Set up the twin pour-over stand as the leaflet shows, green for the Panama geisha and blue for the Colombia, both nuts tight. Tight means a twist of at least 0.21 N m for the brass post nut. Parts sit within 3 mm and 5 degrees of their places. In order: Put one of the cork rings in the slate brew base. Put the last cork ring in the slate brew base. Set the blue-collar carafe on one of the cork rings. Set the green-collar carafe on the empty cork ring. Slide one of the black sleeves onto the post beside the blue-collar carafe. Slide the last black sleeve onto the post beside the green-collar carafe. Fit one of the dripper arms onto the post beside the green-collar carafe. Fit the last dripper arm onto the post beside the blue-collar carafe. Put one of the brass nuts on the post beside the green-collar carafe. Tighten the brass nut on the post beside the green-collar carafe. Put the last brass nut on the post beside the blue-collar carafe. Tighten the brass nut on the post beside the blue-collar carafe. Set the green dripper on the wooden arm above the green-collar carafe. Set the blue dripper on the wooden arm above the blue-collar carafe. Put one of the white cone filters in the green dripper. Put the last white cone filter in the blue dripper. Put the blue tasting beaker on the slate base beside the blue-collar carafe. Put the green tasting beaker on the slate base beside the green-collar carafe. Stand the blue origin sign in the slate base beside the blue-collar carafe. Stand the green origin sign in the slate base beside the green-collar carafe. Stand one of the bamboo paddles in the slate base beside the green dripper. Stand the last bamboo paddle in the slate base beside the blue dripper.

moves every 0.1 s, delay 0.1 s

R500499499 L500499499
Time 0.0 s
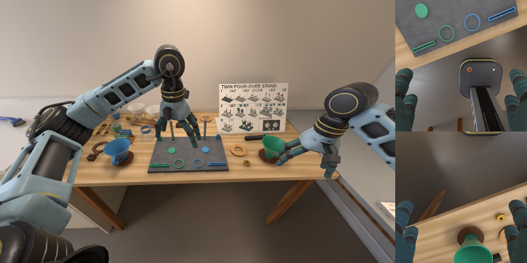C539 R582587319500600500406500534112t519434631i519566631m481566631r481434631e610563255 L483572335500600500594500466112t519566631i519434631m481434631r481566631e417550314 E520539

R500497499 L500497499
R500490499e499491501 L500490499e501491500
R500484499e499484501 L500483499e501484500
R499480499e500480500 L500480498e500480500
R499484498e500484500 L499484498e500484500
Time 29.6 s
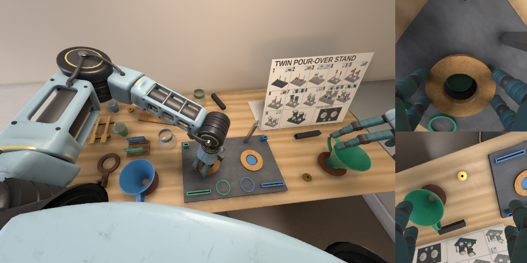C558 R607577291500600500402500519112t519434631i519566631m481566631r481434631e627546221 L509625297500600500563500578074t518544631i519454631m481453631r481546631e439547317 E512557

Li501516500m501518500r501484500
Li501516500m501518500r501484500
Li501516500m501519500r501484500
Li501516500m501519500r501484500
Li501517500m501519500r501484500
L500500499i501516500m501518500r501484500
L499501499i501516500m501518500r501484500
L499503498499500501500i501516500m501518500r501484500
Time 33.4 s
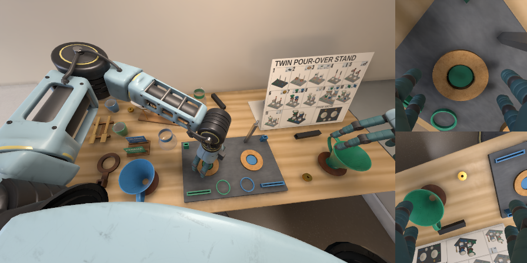C558 R607577291500600500402500519112t519434631i519566631m481566631r481434631e627546221 L509621296499600500563501578096t518556631i519444632m481445631r481556631e439545317 E512557

hold
hold
L496496498t500497500i500502500m500503500r500497500
L491492497t500489500i500511500m500511500r500488500
L481483495t500489500
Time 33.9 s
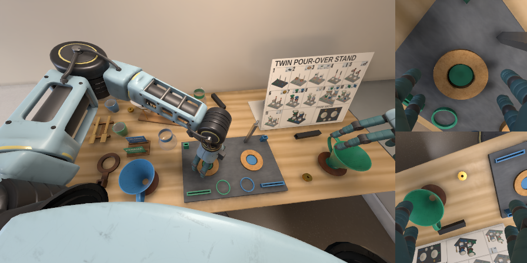C558 R607577291500600500402500519112t519434631i519566631m481566631r481434631e627546221 L508619296499600500563501578090t518553631i519446632m481447631r481553631e438544317 E512557

L469474493t500497500i500502500m500501500r500499500
L456466493t500497500i500506500m500506500r500494500
L446461495t500498500i500503500m500503500r500497500
L438463503500499500500r500495500
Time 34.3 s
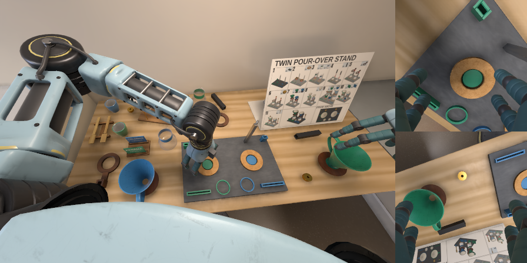C558 R607577291500600500402500519112t519434631i519566631m481566631r481434631e627546221 L497610294500600500563500578076t518546631i519454632m481454632r481546631e425539315 E512557

L434469512t500494500i500508500m500509500r500491500e423490466
L434479526t500499500i500501500m500502500r500498500e425498459
L438487538t500495500i500507500m500507500r500493500e434504457
L447494550t500502500i500498500m500497500r500504500e450508463
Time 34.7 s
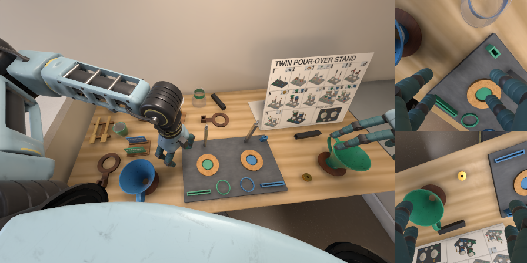C558 R607577291500600500402500519112t519434631i519566631m481566631r481434631e627546221 L480603299501600500562499578068t518542631i519458632m481459632r481541631e407537307 E512557

L458498558e468508474
L470502557e483506486
L480506550e495504496
L489508536
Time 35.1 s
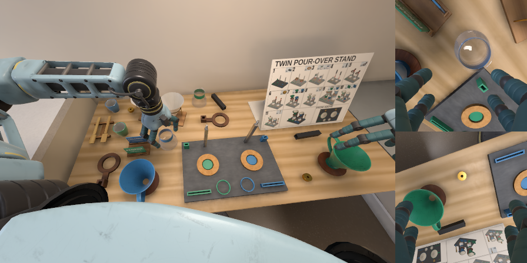C558 R608577291500600500402500519112t519434631i519566631m481566631r481434631e627546221 L467602318501600499562500578071t518544631i519457632m481457632r481544631e394540296 E512557

L494509522
hold
hold
hold
